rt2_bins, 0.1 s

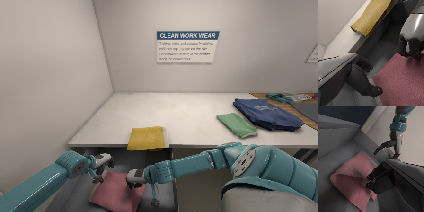R 428 -153 719, 19 11 -98, 85 48 21, 0, tips 12 40 123, 22 51 126, 4 55 124. L 552 -86 761, -5 8 -100, -55 83 9, 60, tips 15 -9 124, 21 -84 126, 4 -84 125. Base. Head -45 30. Camera 165 -64 1308, 61 -61 -50, -71 -71 0

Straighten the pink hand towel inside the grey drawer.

0 129 130 134 129 127 128 255 128 128 128 128 128 128 128 128 128 128 128 128 128 128 128 96 128 128 128 128 128 128 128 128 128 128 128 128 128 128
